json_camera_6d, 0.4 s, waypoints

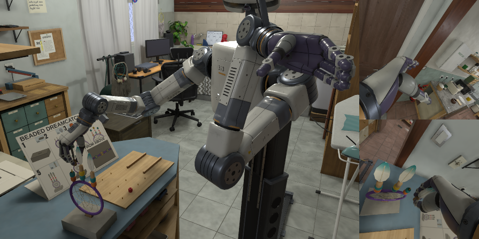R -386 149 1018, -4 93 36, -75 21 -63, 5, tips 15 35 124, 24 55 126, 6 55 125, -10 42 56, -22 42 51. L 190 -78 432, -37 62 -69, -89 -4 45, 96, tips 15 12 123, 21 -106 124, 4 -106 125, -13 -107 122, -28 -104 102. Base. Camera 1620, -1 -92 -39
{"right": {"position": [-0.386, 0.149, 1.018], "rotation": [0.660, 0.291, -0.692, -0.750, 0.211, -0.627], "gripper": 0.005, "thumb": [0.015, 0.035, 0.124], "index": [0.024, 0.055, 0.126], "middle": [0.006, 0.055, 0.125], "ring": [-0.010, 0.042, 0.056], "little": [-0.022, 0.042, 0.051]}, "left": {"position": [0.190, -0.078, 0.432], "rotation": [-0.244, -0.787, -0.567, -0.894, -0.043, 0.445], "gripper": 0.096, "thumb": [0.015, 0.012, 0.123], "index": [0.021, -0.106, 0.124], "middle": [0.004, -0.106, 0.125], "ring": [-0.013, -0.107, 0.122], "little": [-0.028, -0.104, 0.102]}, "base": [0.000, 0.000, 0.000]}

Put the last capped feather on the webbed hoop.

{"right": {"position": [-0.385, 0.143, 0.977], "rotation": [0.803, 0.226, -0.551, -0.595, 0.259, -0.761], "gripper": 0.000, "thumb": [0.016, 0.047, 0.120], "index": [0.022, 0.047, 0.123], "middle": [0.006, 0.049, 0.122], "ring": [-0.010, 0.042, 0.056], "little": [-0.021, 0.041, 0.051]}, "left": {"position": [0.190, -0.078, 0.432], "rotation": [-0.244, -0.787, -0.567, -0.894, -0.044, 0.445], "gripper": 0.096, "thumb": [0.015, 0.012, 0.123], "index": [0.021, -0.106, 0.124], "middle": [0.004, -0.106, 0.125], "ring": [-0.013, -0.107, 0.122], "little": [-0.028, -0.104, 0.102]}, "base": [0.000, 0.000, 0.000]}
